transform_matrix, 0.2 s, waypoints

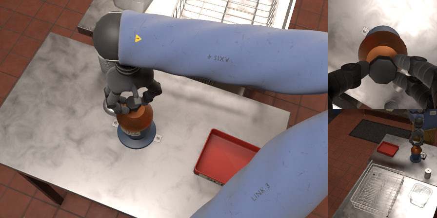R 527 -364 1063, 0 0 -100, 10 100 0, 32, tips 0 -29 176, 15 25 177, -15 26 177. Camera 87 -288 1918, 42 -16 -90, -31 -95 2
matrix: -0.995 0.099 -0.004 0.527 0.099 0.995 -0.004 -0.364 0.003 -0.004 -1.000 1.063; gripper: 0.032; thumb: 0.000 -0.029 0.176; index: 0.015 0.025 0.177; middle: -0.015 0.026 0.177

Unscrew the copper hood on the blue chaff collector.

matrix: -0.975 -0.222 -0.003 0.527 -0.222 0.975 -0.004 -0.363 0.004 -0.003 -1.000 1.064; gripper: 0.017; thumb: 0.000 0.000 0.163; index: 0.015 0.006 0.170; middle: -0.015 0.005 0.170
